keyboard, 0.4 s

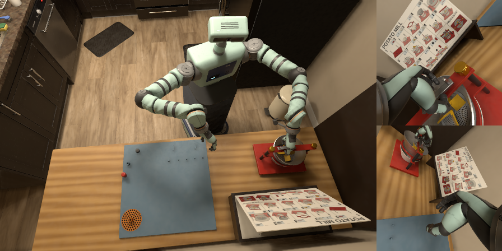R 83 921 334, -12 99 -8, 75 4 -66, 40, tips 13 13 104, 17 66 105, 3 65 105. L 492 1006 339, 3 100 -4, -6 4 100, 16, tips 14 -19 91, 14 -58 92, 5 -36 57. Base. Camera 1207, -1 90 43, 100 1 0

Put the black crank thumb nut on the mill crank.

R> x1 L> r13 middle 0 0 3
